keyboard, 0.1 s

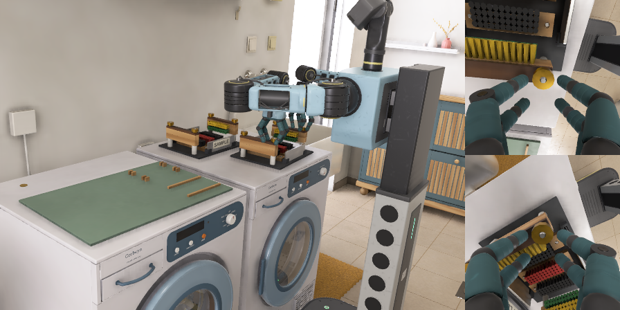R 312 455 1863, 0 100 0, 44 0 -90, 36, tips 18 -26 131, 19 26 131, -19 25 131, -19 -25 131. L 175 456 1642, 0 100 0, 87 0 -49, 36, tips 18 26 131, 19 -26 131, -19 -26 131, -19 26 131. Base. Camera 1420, 2 30 95, 100 -6 0

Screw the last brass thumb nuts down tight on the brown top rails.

R> r7 z20 thumb 0 -6 0 index 0 6 0 middle 0 6 0 ring 0 -6 0 L> r7 z20 thumb 0 6 0 index 0 -6 0 middle 0 -6 0 ring 0 5 0
